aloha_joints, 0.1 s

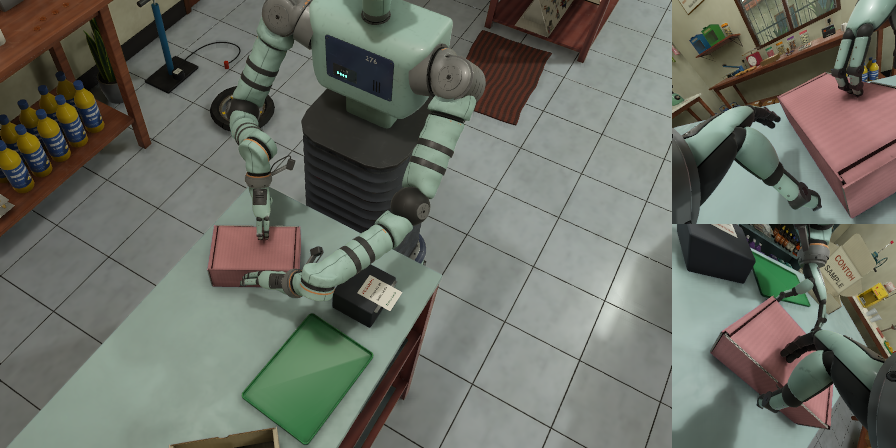R joints 28 18 -32 113 55 -107 52, 430 -57 895, -6 -4 -100, 86 51 -7, 60, tips 13 3 104, 18 76 105, 4 75 105. L joints 50 14 -17 51 98 -84 -17, 555 40 871, -27 -34 -90, -53 83 -15, 81, tips 13 19 98, 18 -98 99, 3 -98 100. Torso joints 298. Base. Camera 1151 578 2180, -51 -30 -80, -53 85 2
[0.873, 0.237, -0.305, 0.893, 1.719, -1.465, -0.294, 1.00, 0.013, 0.019, 0.098, 0.018, -0.098, 0.099, 0.003, -0.098, 0.100, 0.483, 0.311, -0.554, 1.977, 0.958, -1.869, 0.904, 0.74, 0.013, 0.003, 0.104, 0.018, 0.076, 0.105, 0.004, 0.075, 0.105, 0.298, 0.000, 0.000, 0.000]

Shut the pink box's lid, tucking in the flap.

[0.852, 0.305, -0.307, 1.056, 1.765, -1.546, -0.149, 1.00, 0.013, 0.019, 0.098, 0.018, -0.097, 0.099, 0.003, -0.099, 0.100, 0.517, 0.300, -0.527, 2.013, 1.028, -1.973, 0.964, 0.74, 0.012, 0.002, 0.104, 0.018, 0.076, 0.105, 0.003, 0.075, 0.105, 0.298, 0.000, 0.000, 0.000]
